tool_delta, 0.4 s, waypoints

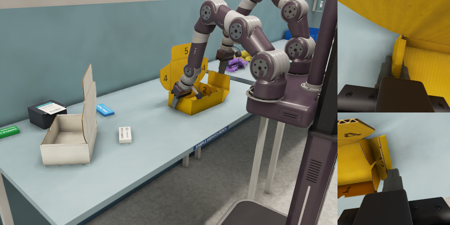R 295 463 1542, -9 99 8, 72 1 69, 0. L 48 578 1356, -30 90 31, 71 0 70, 13. Base. Camera 601, 1 42 91, 100 -3 0

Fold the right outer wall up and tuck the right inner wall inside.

R503472491499487500566 L498501505500503500487
